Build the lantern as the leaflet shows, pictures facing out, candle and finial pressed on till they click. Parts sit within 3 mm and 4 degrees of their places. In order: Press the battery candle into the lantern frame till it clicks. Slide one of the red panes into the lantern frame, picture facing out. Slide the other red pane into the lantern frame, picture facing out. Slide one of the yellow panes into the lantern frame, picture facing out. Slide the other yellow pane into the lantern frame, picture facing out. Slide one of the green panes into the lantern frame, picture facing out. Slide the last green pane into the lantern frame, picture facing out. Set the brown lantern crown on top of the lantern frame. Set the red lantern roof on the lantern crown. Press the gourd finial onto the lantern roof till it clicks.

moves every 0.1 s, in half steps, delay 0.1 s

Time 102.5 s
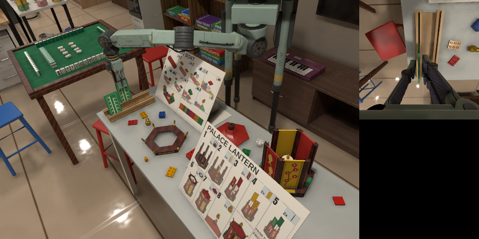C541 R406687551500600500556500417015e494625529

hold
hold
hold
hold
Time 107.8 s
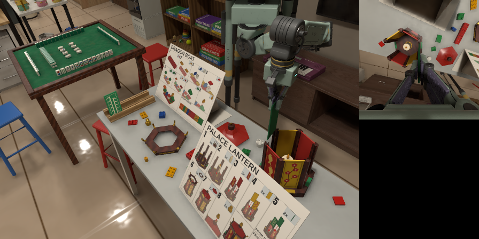C541 R566642426500600500421500561003e617618491

R500510500
R500510500
R500510500
R500508500
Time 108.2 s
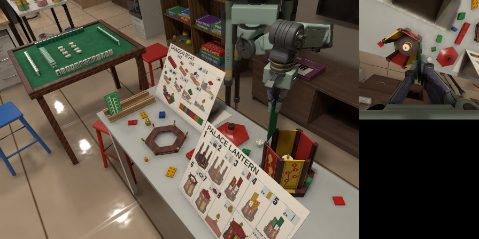C541 R565645426500600500421500561003e618619491

hold
hold
R500508500
R500520500
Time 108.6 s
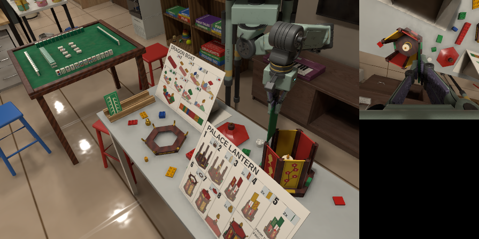C541 R565646426500600500421500561003e618620491

R500536500
R500548500
R500562500
R500572500
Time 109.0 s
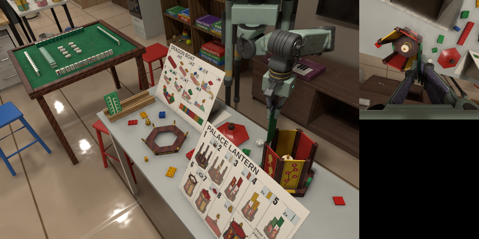C541 R565654426500600500421500561003e622625491

R500580500e522520507
R500580500e519514508
R502568501e516518505
R500562500
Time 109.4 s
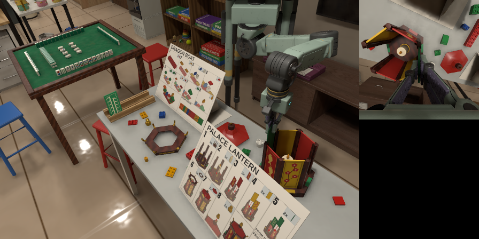C541 R566671427500600500421500561003e626629492

R500548500
R500534500
R500522500
R500514500
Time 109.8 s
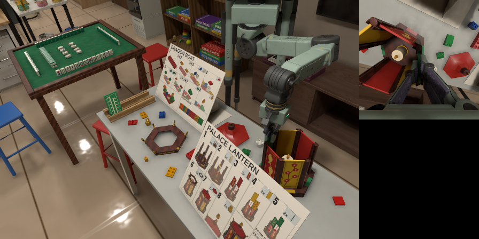C541 R566681426500600500421500561003e627633492

hold
hold
R500500500500500500510
hold
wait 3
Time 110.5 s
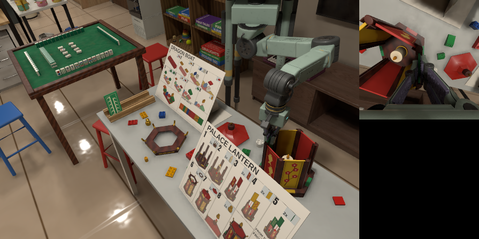C541 R565682426500600500421500561003e627634492

hold
hold
hold
hold
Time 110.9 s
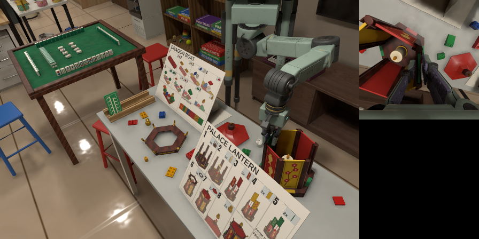C541 R565682426500600500421500561016e627634492

hold
hold
R500480500
R500456500
R494432501497500500500
